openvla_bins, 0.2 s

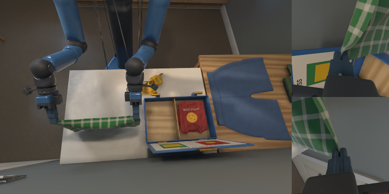R -399 102 642, 1 95 32, 9 32 -94, 2. L -44 88 673, 1 95 32, -9 -32 94, 2. Base. Camera 947, 7 -31 -95

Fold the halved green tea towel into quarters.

127 127 138 134 128 128 2 130 127 139 135 127 128 0 128 128 128
